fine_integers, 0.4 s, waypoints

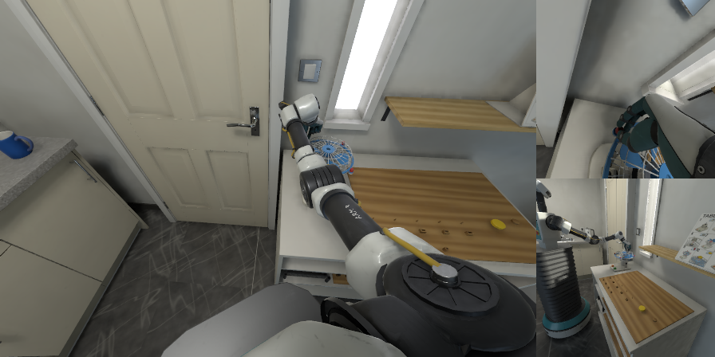R 634 -506 189, 0 0 -100, 57 -82 0, 2, tips 15 37 124, 25 54 126, 6 53 124, -10 40 63, -21 39 57. Base. Head -26 47. Camera 72 -39 705, 60 -30 -74, -44 -90 1
63419,-50609,18891,29971,9378,12,194,1483,3678,12380,2464,5426,12578,644,5318,12421,-985,3986,6263,-2104,3929,5654,0,0,0,-4549,8215

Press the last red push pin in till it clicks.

63424,-50629,18792,29975,9382,3,0,1562,4352,12162,2266,4830,12380,651,5126,12347,-987,4090,6124,-2096,4027,5500,5,-7,5,-4547,8214
